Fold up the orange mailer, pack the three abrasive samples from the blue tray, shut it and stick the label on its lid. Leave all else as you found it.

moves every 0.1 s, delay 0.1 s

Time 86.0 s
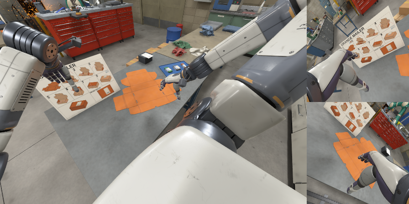C550 R525598352500600500423500564096t515488623i521606624m504606625r487607622l472604602e584486305 L408571340500600500577500436096t515512623i521394624m504394625r487393622l472396602e405561253 E449550

hold
R500497500 L500497500
R500490500e499490499 L500490500e500491500
R500481500e500482499 L500481500e500482500
R500476500e500476500 L500475500e500476500
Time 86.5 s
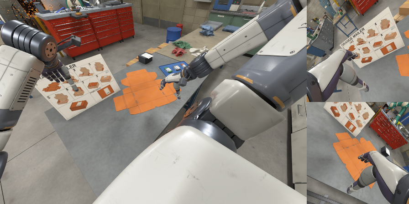C550 R525597352500600500423500564096t515488623i521606624m504606625r487607622l472604602e584486304 L408570340500600500577500436096t515512623i521394624m504394625r487393622l472396602e406561253 E449550

R500476500e499476499 L501476500e500476500
R500480500e500479501 L501480500e500479500
R500487500e503487504 L500488500e500486499
hold
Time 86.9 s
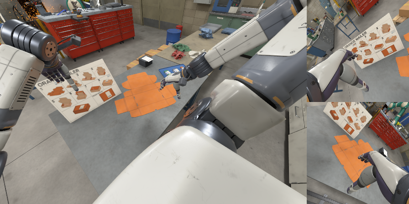C550 R525597353500600500423500564096t515488623i521606624m504606625r487607622l472604602e583486305 L408570340500600500577500436096t515512623i521394624m504394625r487393622l472396602e405561254 E449550

R500500500
hold
hold
hold
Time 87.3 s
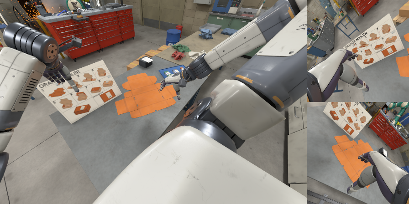C550 R525598352500600500423500564096t515488623i521606624m504606625r487607622l472604602e584486305 L408571340500600500577500436096t515512623i521394624m504394625r487393622l472396602e405561253 E449550

B500500499
B500501493
B500501483
B500502470
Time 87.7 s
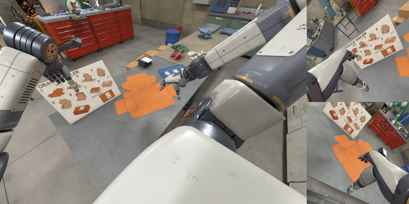C550 R525598352500600500423500564096t515488623i521606624m504606625r487607622l472604602e584486305 L408571340500600500577500436096t515512623i521394624m504394625r487393622l472396602e406561253 E449550

B500503458
B500504448
B500505439
B499506431
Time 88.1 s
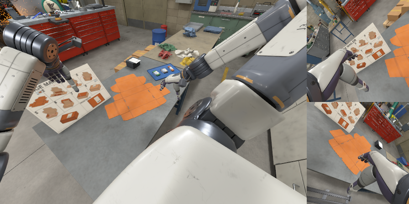C550 R525598352500600500423500564096t515488623i521606624m504606625r487607622l472604602e583486307 L408571340500600500577500436096t515512623i521394624m504394625r487393622l472396602e405561251 E449550

B499506426
B499506421
B498506421
L500500500 B497507420
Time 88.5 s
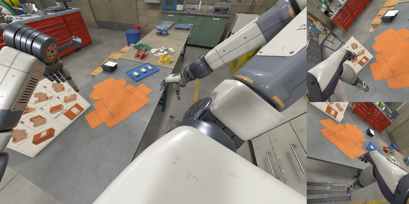C550 R525598352500600500423500564096t515488623i521606624m504606625r487607622l472604602e582486308 L408571340500600500577500436096t515512623i521394624m504394625r487393622l472396602e405561251 E449550

B497507423
B497506426
B498505432
B498504440
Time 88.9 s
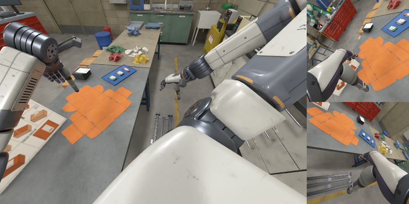C550 R525598352500600500423500564096t515488623i521606624m504606625r487607622l472604602e582486308 L408571340500600500577500436096t515512623i521394624m504394625r487393622l472396602e405561251 E449550

B497503449
B498503459
B499502471
B499501483
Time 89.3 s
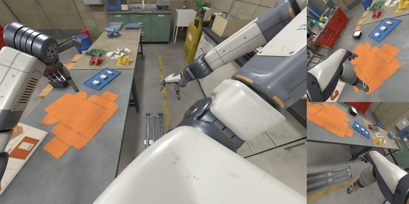C550 R525598352500600500423500564096t515488623i521606624m504606625r487607622l472604602e583486306 L408571340499600500577500436096t515512623i521394624m504394625r487393622l472396602e405561252 E449550

hold
hold
hold
hold
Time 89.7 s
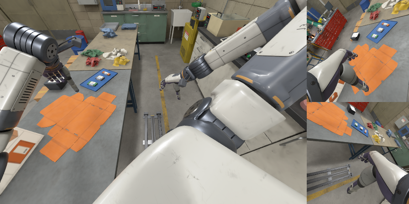C550 R525598352500600500423500564096t515488623i521606624m504606625r487607622l472604602e585486305 L408571340500600500577500436096t515512623i521394624m504394625r487393622l472396602e406561253 E449550

hold
E505499
E525497
E557494
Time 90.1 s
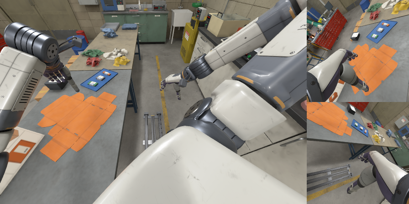C550 R526598352500600500424500564096t515488623i521606624m504606625r487607622l472604602e585486305 L409571341500600500576500435096t515512623i521394624m504394625r487393622l472396602e406561254 E450550

E591491
E618488
E629486
E625486
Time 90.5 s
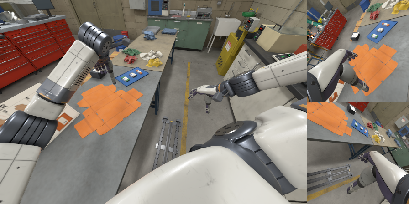C547 R569599334500600500452500588096t515488623i521606624m504606625r487607622l472604602e606487268 L456572367500600500547500412096t515512623i521394624m504394625r487393622l472396602e421562287 E471548

E605489
E571493
hold
hold
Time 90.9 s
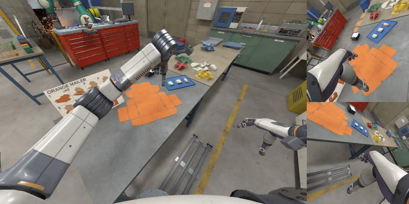C545 R606599297500600500493500600096t515488623i521606624m504606625r487607622l472604602e613488221 L516573373500600500507500400096t515512623i521394624m504394625r487393622l472396602e451563314 E496545

hold
hold
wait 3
Lt509495502i500496498m500499500
Lt540471500i501488494m500489498r500496499l500499499
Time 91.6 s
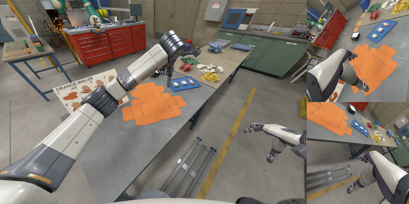C545 R608599293500600500496500600096t515488623i521606624m504606625r487607622l472604602e612488218 L521573372500600500504500400096t515512623i521394624m504394625r487393622l472396602e454563316 E498545

Lt559440485i504472483m500473493r498485494l497496497
Lt549415465i505464474m500465486r497476489l493488491
Lt507411452i505471476m500470483r496473484l489482485
Lt483438464i503486486r497482487l491484485
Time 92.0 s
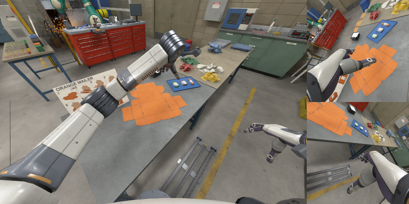C545 R608599293500600500496500600096t515488623i521606624m504606625r487607622l472604602e612488218 L521573372500600500504500400064t580443602i525365607m504363616r485374614l468390599e454563316 E498545

Li501496495m501490491r498490491l494490488
Li500497496r499493493l498497496
Lt494496499i500497496m500496496r499494493l499498497
Rt509505502i500504498m500501500 Lm500497497
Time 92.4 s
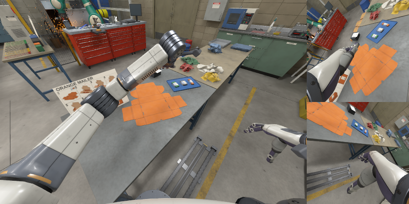C545 R608599293500600500496500600096t515488623i521606624m504606625r487607622l472604602e612488218 L521573372500600500504500400028t558398575i526360601m505349604r483358601l461379588e454563316 E498545

Rt540530500i501512494m500511498r500505499l500501499
Rt559560485i504528483m500526493r498515494l497504497 Lt495498500
Rt549584465i505536474m500535486r497524488l493512491 Lt494498500
Rt507588452i505529476m500531483r496526484l489518485 Lt499499500
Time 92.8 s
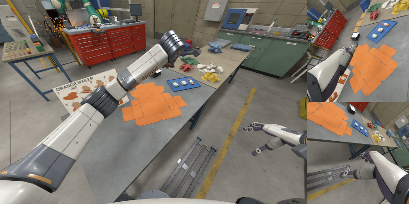C545 R608599293500600500496500600082t565526619i523622616m504625622r487616619l471604602e612488218 L521573372500600500504500400028t554396575i526359601m504346602r482355597l461379588e454563316 E498545

Rt483562463i503514486l491516485
Ri501504495m501511489r498510492l494510489 Lt504501500
Rt489511493i500503496m501506494r499509491l498503496
Rt494504498i500503496l499502497
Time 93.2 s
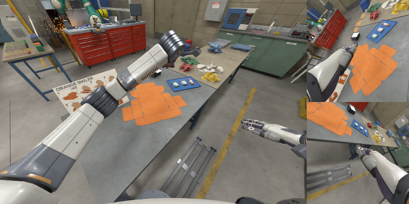C545 R608599293500600500496500600029t560601575i526640601m504651605r483639604l461622587e612488218 L521573372500600500504500400028t556396574i526359601m504346602r482355597l461379588e454563316 E498545

Rt497501501 Lt501500500
Rt498501500
hold
Rt501500499 Lt497499500
Re502503497 Lt496499500
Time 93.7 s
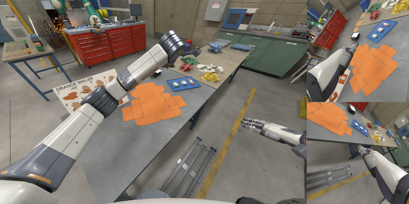C545 R608599293500600500496500600028t556604574i526641601m505653602r483645597l460623585e612488218 L521573372500600500504500400029t557397574i526359601m504346602r482355597l461379588e454563316 E498545

R496503507500501500500 L497505500500501500500t497499500
R488512523501503500500t499500500e531529507 L490516500501504500500t499500500e479505501
R480520538501505499500 L484527501501507500500t502501500e467513499
R476524546502506499500 L480532502501508499500e465519497
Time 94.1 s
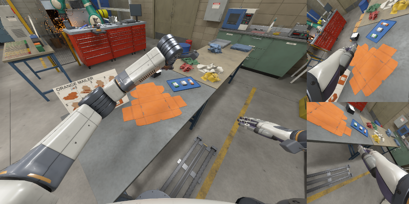C545 R605602299500600501498499600028t556604574i526641601m505653602r483645597l460623585e617492219 L518577372499600501501501400028t554396574i526359601m504346602r482355597l461379588e451564316 E498545

R476524547502506499500 L480533502501508499500
R474524546502506499500 L479533501502508499500
R473522543502506499500 L480531500502508499500
R471521539503506499500 L481529500501508499500
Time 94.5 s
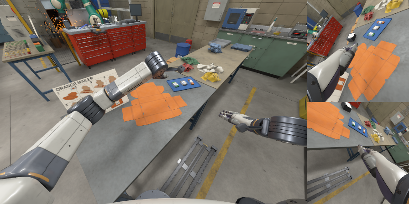C545 R595612317501600502507498600028t555604574i526641601m505653602r483645597l460623585e636518233 L510590372501600503489503401028t556396574i526359601m504346602r482355597l461379588e438572314 E498545

R471520535503505499500 L482528501501507500500
R468521535502505499500e497616533 L482529501501507500500
R466521535502506499500 L482530500502508499500e478523486
R462521536502506499500 L481531500502508499500
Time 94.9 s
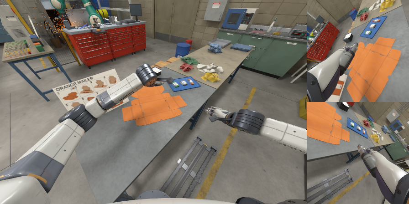C545 R583620331502600505514495599028t555604574i526641601m505653602r483645597l460623585e641558247 L503601373501600505479505402028t556396574i526359601m504346602r482355597l461379588e428580310 E498545

R461522537502506499500 L479532501502508499500
R460523537502505499500 L479532501501508499500
R461523537503505499500 L480532500501508499500
R462523538503505499500 L480532500502508499500
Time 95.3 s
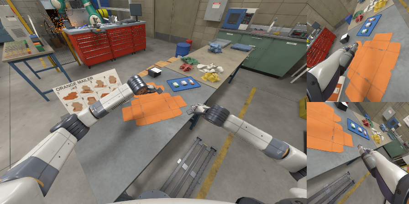C545 R568629346503600507522493597028t555604574i526641601m505653602r483645597l460623585e628590263 L496614373503600507468507406028t556396574i526359601m504346602r482355597l461379588e419588304 E498545

R463521538502506499500 L480532501502508499500
R463520539502505500500 L480532501502508499500
R463519540502505500500e455516533 L480532501501508499500
R464518542503505500500 L480532500502509500500
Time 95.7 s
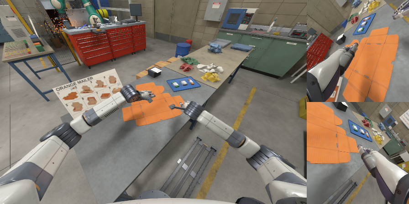C545 R554637361505599509529490595028t555604574i526641601m505653602r483645597l460623585e609604277 L488626373505599509458510410028t556396574i526359601m504346602r482355597l461379587e411594297 E498545

R465517542503505500500 L480533500502509499500
R465518542502504500500 L479533501502508499500
R465517542502504500500 L479532501501508499500
R465517542502504500500 L480532501501508500500
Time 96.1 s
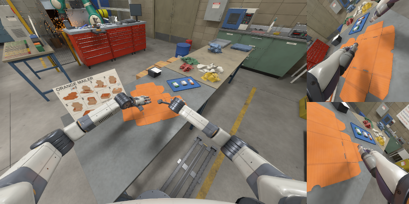C545 R540644378506599510535488593028t555604574i526641601m505653602r483645597l460623585e590608290 L480639374507599510448512416028t556396574i526359600m504346602r482355597l461379587e405597291 E498545

R466517540503504501500 L481531501502508499500e489501492
R477512527502503501500 L487521500
R491505512
hold
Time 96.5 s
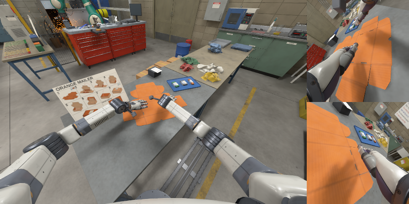C545 R529649391506599512540487591028t555604574i526641601m505653602r483645597l460623585e572607298 L474649374509599511441514421028t556396574i526359600m504346602r482355597l461378587e402597288 E498545

R503500500501500500500
hold
R500501500 Ll500500499
R500502500 L499502501
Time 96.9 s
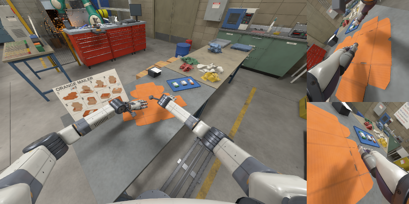C545 R529649391506599513540486591028t555604574i526641600m505653602r483645597l460623585e571606299 L474649374509599511441514421029t556396574i526359600m504346602r482355597l461378587e401597288 E498545

R500515499e499501499 L499515500500501501500
R499530498e495504496 L498530499l500500499
R498538498e492507495 L497538499
R498535499 L497535500
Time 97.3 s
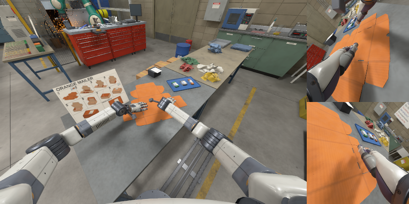C545 R528657391506599512540486591028t555604574i526641600m505653602r483645597l460623585e570607299 L473657374508599511440514421029t556396574i526359600m504346602r482355597l461381590e402599287 E498545

R499527500 L498528500l499496495
R500521499 L500521500
R500517500 L500517500
R500516500 L501516499
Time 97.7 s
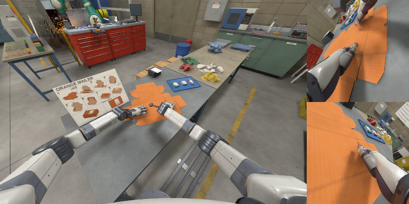C545 R528667391506599513540486591029t555604574i526641600m505654602r483645597l460623585e567610297 L473667374508599511440514421029t556396574i526359600m504346602r482355597l461380589e405602286 E498545

R502513499m500499501 L501513498
R504511499i501501498 L504511497498499501500i501499498
R509508498497498501500i501500499m500496504 L509509493i502500499m501503504r501501502
R514507497497496501500i501500499m500496505r499498502 L514508488497498502500i502500499m501504505r501501502
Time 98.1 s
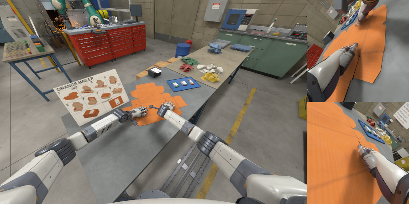C544 R529669391506599516539483591032t555604574i526644596m505656598r483646596l460623585e567611297 L474669374510599514441517421031t556396574i525356597m503344598r482354596l461380589e407604286 E498545

R519507495497495501500i501500499m499496505 L521507483497497502500i503500499m502505506r501501502
R523507493497494501500i500500499r499498502 L525507479497497503500i504500499
R526507492496494501500i499499499m498495506 L529507476497496503500i504501499m503506507r501502503
R528506492496493501500m497494507r499498503 L531507474497496503500i503503502m503507508r501502502
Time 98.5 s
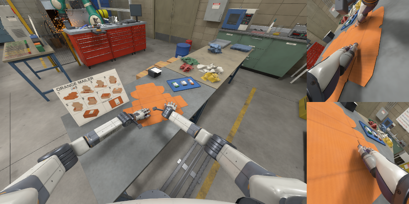C545 R535669389506598517531482593031t555604574i528644596m506656598r483646596l460623585e574612294 L481669368509599514445517418032t556396574i526356596m503344598r482354596l461380589e409609282 E498545

R530506492496492501500m497493508e534495491 L533507473496495502500i503501498r501503503
R532506492496492501500i499499499r499497503 L535507472496495502500i503500497m503508509
R532507492496492501500m496492509r499497503 L536507471496494502500i502501498
R531507492496492502500i499498501m496492509 L537507471496495502500i501499497m504509510
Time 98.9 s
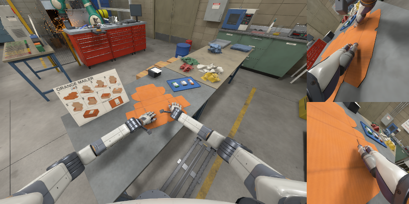C545 R545669386504598517519483597031t555604574i527643595m506656599r483646597l460623585e587611290 L494669358509598515452517414031t556396574i529356594m503344598r482354596l461380589e415617276 E498545

R530507492496492502500i500499503 L535507473496495503500i498500501
R528507493496492501500i500502500m495491510r499497503 L534507475497495503500i498501503m504510511r502503504
R526507494496493501500i500500502m495490511 L532507477497495502500i498502504m505511512e526511493
R524507494496494501500r499497503 L529507479496496502500i499501502r502504504
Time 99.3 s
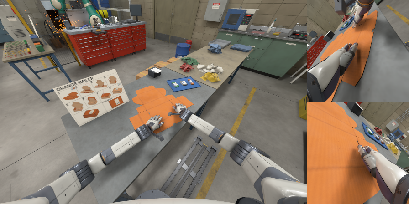C545 R555669384502598517506482598031t555604574i527644595m506655599r482645597l460623585e598608285 L507669349507598516459517410031t556396574i528356595m503344598r482354596l461380588e425624271 E498545

R520508495496496501500i500499502m495490511r499497503 L524507483496497502500i499501502m505512513
R517508496496497501500r499497503 L520507485496498502500m505512513r501503504
R513508497495498501500m494489511r499497504 L514508489i499501502m505513513r501503504
R510508497495499501500m494490510 L509508492496500501500
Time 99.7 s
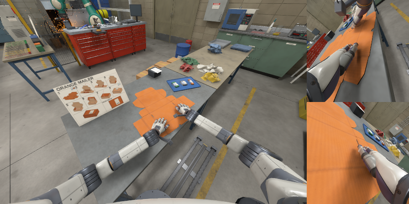C545 R561669382500598518499482598030t555604574i527644597m506655601r482644598l460623585e604605282 L516669343506598517464518408031t556396574i527356596m504344599r483355597l461379588e433627268 E498545

R507508498 L505508496
Rm494490510r500499502 L502508497495500502500m504513513r501502503
Rm495489511 Lm504513513
Rr500499501 Lr501502502
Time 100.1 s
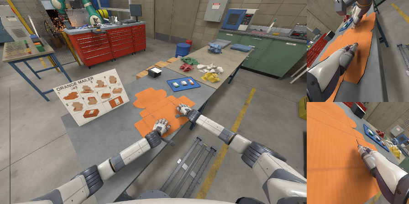C545 R562669382499598518497482598030t555604574i527644597m504654601r482644598l460623585e606604282 L517669342506598517465518408030t556396574i526356597m505346600r482355598l461379588e435628267 E498545

Lm504514514
Rr500498502 Le497495509
Rm495489511r500499500 L501508498e490489520
R504509499495502500500m495489511 Lm504515514r501503502e486483529
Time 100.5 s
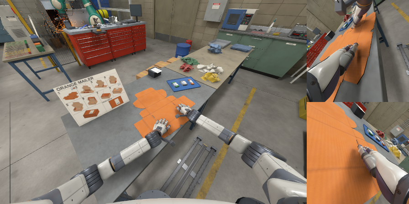C545 R562668382500598518497482598030t555604574i527643597m505654601r482644599l460623585e606604282 L517669342506598517465518408030t556396574i526356597m505345601r483355598l461379588e435627268 E498545

Rr499500499 Le485479533
Rm495488511 Lm504515514e487476534
Rr500500498 L501509498r501504503e489475534
Rr500501498 Lr500503503e492474533
